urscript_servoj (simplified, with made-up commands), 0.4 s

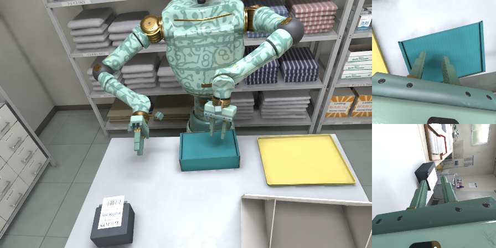R joints 59 55 -74 108 5 -57 12, 620 -267 161, 95 4 -30, 30 1 96, 30. L joints 109 16 -116 91 104 -64 70, 545 31 147, 28 -14 -95, -42 -91 1, 35. Torso joints 337. Base. Camera 1234 9 827, -74 -10 -66, -3 99 -11
right: servoj([1.0272, 0.9668, -1.2989, 1.8923, 0.0916, -0.9955, 0.2067])
right: rq_move(186)
left: servoj([1.9065, 0.2798, -2.0297, 1.5899, 1.8217, -1.1190, 1.2202])
left: rq_move(175)
set_torso([0.337])
set_base([0.000, 0.000, 0.0000])

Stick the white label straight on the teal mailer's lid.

right: servoj([1.1190, 0.9631, -1.3272, 1.5030, -0.1586, -0.4843, 0.2067])
left: servoj([1.9617, 0.0867, -2.0803, 1.4536, 1.9342, -1.2195, 1.6367])
